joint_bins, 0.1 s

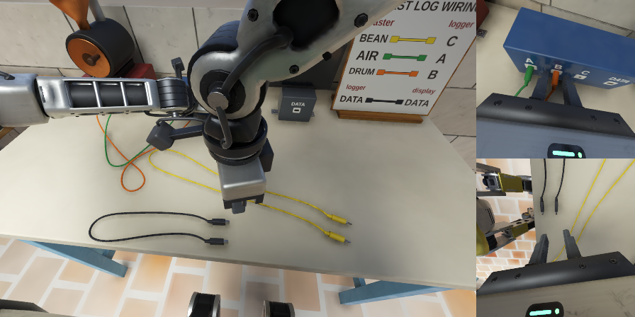R joints 145 -5 -125 118 -39 44 -25, 276 26 127, 0 0 -100, 96 28 0, 30. L joints 84 40 -102 95 -147 55 79, 617 175 54, 76 0 -65, -1 -100 0, 28. Torso joints 395. Base. Head 5 50. Camera 117 7 414, 64 6 -77, 10 -100 0

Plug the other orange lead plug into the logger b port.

128 128 128 128 128 128 128 70 128 128 128 128 128 128 128 65 128 128 128 128 128 128
